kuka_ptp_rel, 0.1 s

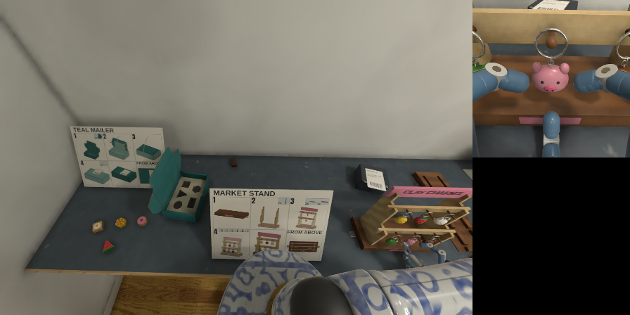R joints 79 80 -17 82 99 92 -40, 297 -481 836, 98 1 -21, -10 -88 -47, 46, tips 0 -31 133, 27 16 133, -27 15 133. Torso joints 585. Base. Head 2 48. Camera 19 153 1607, 67 2 -74, 4 -100 0

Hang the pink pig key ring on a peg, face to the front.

PTP_REL {A1 1.35, A2 -1.05, A3 -0.81, A4 0.76, A5 -1.40, A6 1.42, A7 -0.01}
GRIP(46.8)
